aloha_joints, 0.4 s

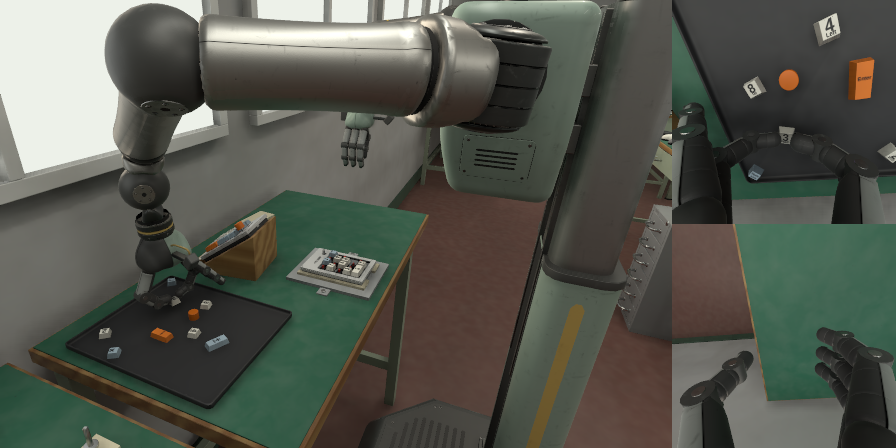R joints 125 65 -124 126 -80 10 59, 415 -333 172, -1 0 -100, 1 100 0, 72, tips 0 -45 145, 23 44 147, 0 44 147, -23 44 147. L joints 96 39 -122 85 -60 11 30, 569 272 18, -3 -8 -100, 29 95 -8, 9, tips 0 16 129, 23 -90 139, 0 -10 131, -23 -90 139. Torso joints 707. Base. Camera 51 759 479, 33 -85 -41, -93 -38 3
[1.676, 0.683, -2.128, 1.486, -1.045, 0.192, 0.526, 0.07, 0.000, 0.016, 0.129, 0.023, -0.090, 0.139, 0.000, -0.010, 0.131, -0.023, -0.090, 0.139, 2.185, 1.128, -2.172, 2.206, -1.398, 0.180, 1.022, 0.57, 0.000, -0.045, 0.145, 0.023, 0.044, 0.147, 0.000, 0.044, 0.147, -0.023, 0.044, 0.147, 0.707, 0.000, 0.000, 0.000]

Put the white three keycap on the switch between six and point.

[1.815, 0.720, -2.184, 1.778, -1.081, 0.173, 0.200, 0.00, 0.000, 0.012, 0.126, 0.023, -0.086, 0.142, 0.000, -0.004, 0.127, -0.023, -0.087, 0.141, 2.183, 1.128, -2.173, 2.206, -1.396, 0.178, 1.021, 0.57, 0.000, -0.045, 0.145, 0.023, 0.044, 0.147, 0.000, 0.045, 0.146, -0.023, 0.045, 0.148, 0.708, 0.000, 0.000, 0.000]
